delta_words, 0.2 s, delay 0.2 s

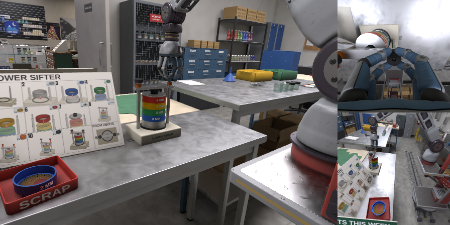R 11 131 934, 0 100 0, 81 0 58, 5, tips 18 -11 146, 18 10 145, -18 13 146, -18 -12 145. Base. Camera 382, 2 29 96, 100 -6 0

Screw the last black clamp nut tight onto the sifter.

R right 1 ccw 5 close 5t500513495i500484493m500482492r500516493 B500500500
